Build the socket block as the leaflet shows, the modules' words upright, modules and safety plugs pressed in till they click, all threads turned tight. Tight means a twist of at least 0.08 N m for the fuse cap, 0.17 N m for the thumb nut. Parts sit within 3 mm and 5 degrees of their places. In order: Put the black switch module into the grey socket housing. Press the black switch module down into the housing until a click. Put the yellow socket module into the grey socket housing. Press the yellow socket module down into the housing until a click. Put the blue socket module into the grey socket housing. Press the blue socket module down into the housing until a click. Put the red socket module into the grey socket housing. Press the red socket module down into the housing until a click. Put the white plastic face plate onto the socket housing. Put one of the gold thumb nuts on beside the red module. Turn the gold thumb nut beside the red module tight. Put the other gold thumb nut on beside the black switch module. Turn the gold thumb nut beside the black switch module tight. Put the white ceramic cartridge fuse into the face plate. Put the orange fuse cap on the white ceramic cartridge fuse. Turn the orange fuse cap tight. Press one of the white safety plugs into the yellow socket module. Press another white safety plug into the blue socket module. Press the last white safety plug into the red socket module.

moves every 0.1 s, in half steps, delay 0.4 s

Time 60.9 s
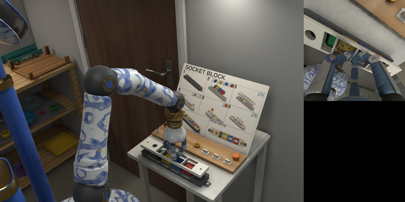C531 R505716497495600499573503432000t500490646i506504645m495504646e455607457

R501502498
R501502498
hold
hold
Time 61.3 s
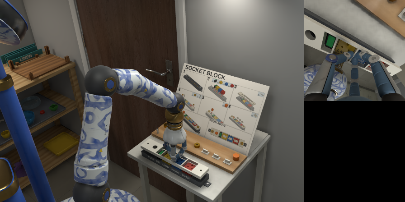C531 R505717497495600499573503432000t500490646i506504645m495504646e456608458

Rt500510495i487492492m513492492
Rt500499500i499500500m501500500
Ri501500500m499500500
Rt500499500i501501500m499501500
Rt500499499i502501499m498501499
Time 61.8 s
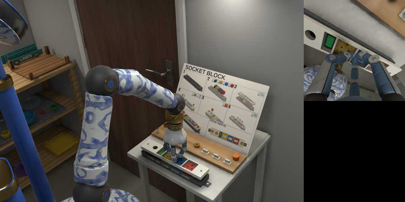C531 R505718497495600499574503432000t500490646i506504645m495504646e456608458

Rt500498499m498501499
Rt500495500i506503500m494503500
Rt500494500i506503501m494503501
Rt500494501i507503502m494502501
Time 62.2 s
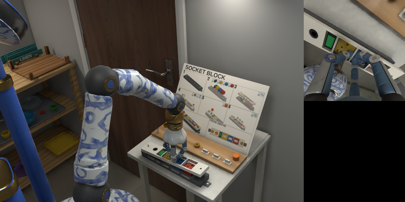C531 R505718497495600499574503432004t500487646i507505646m494505646e456608458

Rt500495501i506503502
Rt500500501i506503502m496501501
Rt500502500
Rt500503500i506502502
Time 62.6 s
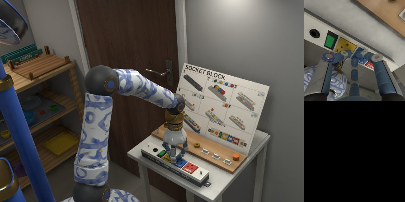C531 R505718497495600499574503432013t500483646i511507645m489507646e456608458

R500502500i505502502m500501500
Rt500502500m500501500
R500498500t500500501i506503503m499501500
R500492500t500499500i507503503
R507486508500492500500t500499500
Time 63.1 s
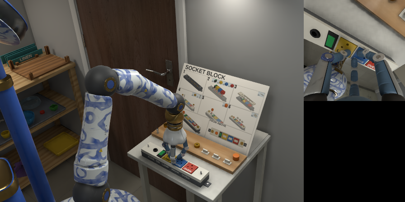C531 R505718497495600499574503432017t500482647i513508646m485508647e456608458

R520482520500478500500i501500500
R529486531503452500500i497499499
R532494533506420499500i496498498e520514520
R531500532506400499500
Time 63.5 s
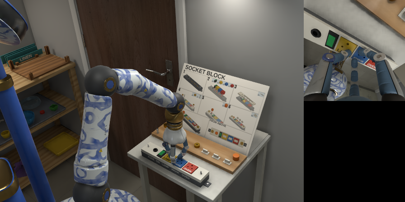C531 R505717497495600499574503433021t500483647i518510648m485509646e456607458

R531502532506394499500i498499499
R531504532506394499500
R531504532506394499500
R531504532506392499500t500494500i505503500m495503500
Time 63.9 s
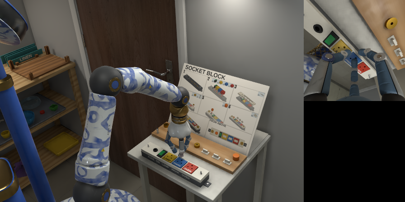C531 R511714503496600498595504470020t500482647i517509647m485509646e458609460

R529504531506392499500t500492500i507504500m493504500
R529504531504394498500
R531502532504394498500t500496500
R532504533502396497500
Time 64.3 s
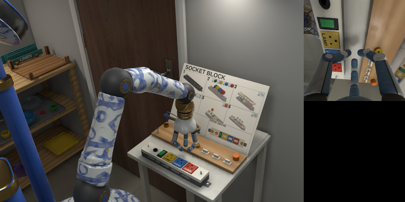C531 R517715510497600499589503545020t500482647i516509646m485509646e465613463

R534506534502402497500
R528508532502426497500
R523508523503460500500
R514508514
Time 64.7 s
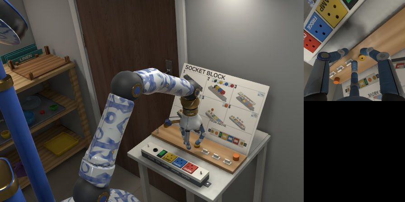C531 R523716516499600499541501591034t500475647i522512646m478513646e472617465

R507506508500498500500
R500504503
R500502500
hold
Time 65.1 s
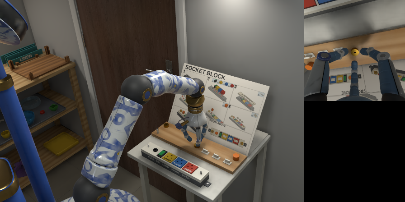C531 R529717522500600500489500599036t500474647i523513647m478513647e479622467

hold
hold
hold
R500514500
R500528500t500503500i498499500m502498500
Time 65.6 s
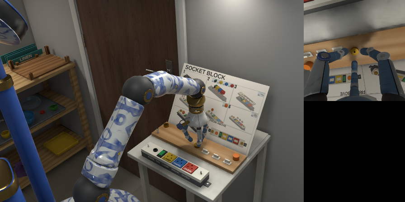C531 R530718523500600500487500599036t500474647i523513647m478513647e480623468

R500530500t500505500i496498500m504497500
R500520500t500505500
R500508500t500505500i496498500m504498500
Rt500505500i496498500m504498500
Rt500505500i496498500m504498500
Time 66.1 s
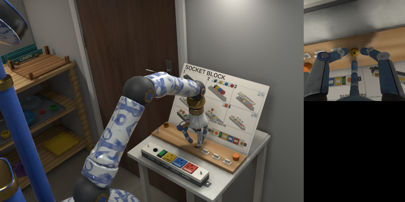C531 R530720523501600500488500599036t500474647i523513647m478513647e481624469

Rt500505500i496498500m504498500
Rt500501499i499499499m501499499
Rt500504498i495496497m505497497
Rt500507496i491494495m509494495
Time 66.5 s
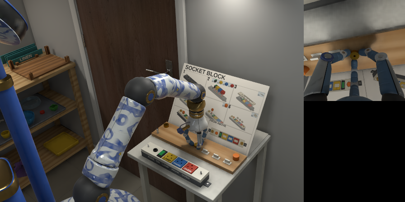C531 R530724523500600500488500599025t500480647i518511647m482510647e481625469

Rt500509495i489493494m511494494
Rt500509496m510494495
hold
Ri489494495
hold
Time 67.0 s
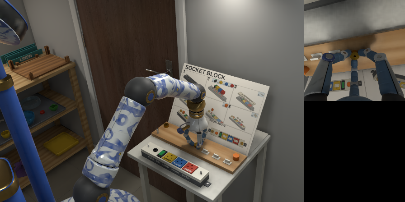C531 R530724523500600500488500599020t500483647i516509646m484509646e481625469

hold
R500490487500496500500
R498478470500486500500
R498474448500458500500
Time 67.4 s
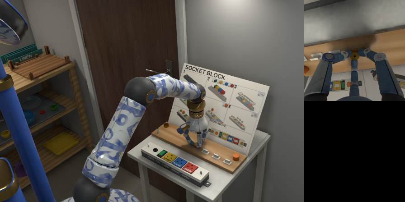C531 R530724523500600500488500599019t500483646i516509646m485509646e481625469

R497478429500426500500
R498480419500406500500
R496480418500398500500e489466440
R496482421499396502500
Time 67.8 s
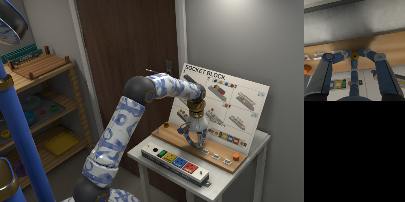C531 R530722521501600500483500599019t500484646i516509646m485509646e481623467

R496482421497396500500
R498484419497396500500
R496484421499398502500
R497486426499414502500
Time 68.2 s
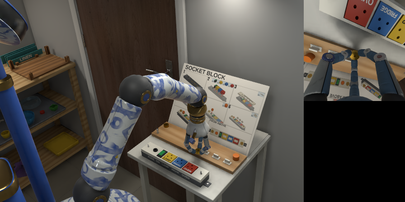C531 R530718505501600500429501571019t500484646i516509646m485509646e479615454

R496488433500436500500
R497494452500464500500
R499500469499486502500
R501504486
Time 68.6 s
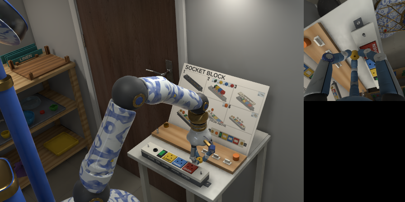C531 R529714488501600500400501504019t500484646i516509646m485509646e476610442

R499504494
hold
R500502500
hold
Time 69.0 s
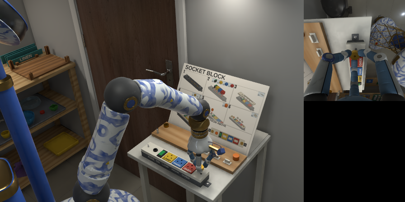C531 R528713477501600500404501473019t500484646i516509646m485509646e473607436

hold
hold
R500502500500500497500
R500506500501500496500
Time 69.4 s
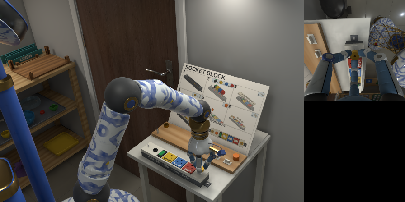C531 R528714476501600499404501473019t500484646i516509646m485509646e473607436

R500510500
R500512500
R500514500
R498512499
hold
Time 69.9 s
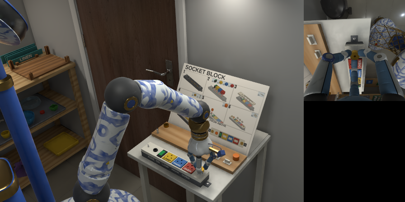C531 R528714476502600499404502473019t500484646i516509646m485509646e473607436

R500502500
hold
hold
R501502498500528500500t500509496i488492494m511494495
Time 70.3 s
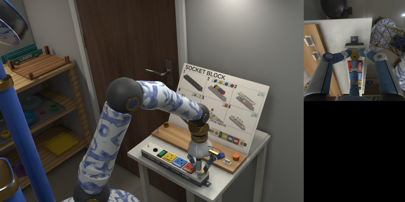C531 R528717476503600499404502473019t500484646i516509646m485509646e474608437

R501502498500558500500t500510495i487492493m512494494
R501500498500588500500
R501500498500608500500m512493494
R501502498500616500500
R501502498500618500500
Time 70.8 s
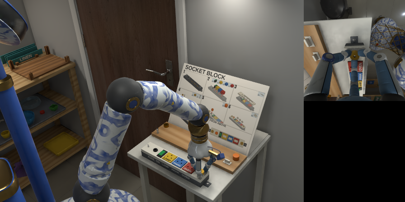C531 R528718476503600499402503480019t500483646i516509646m485509646e474608437

R500500500500620500500
R500500500500620500500
R498502499500618500500
R498502499500618500500
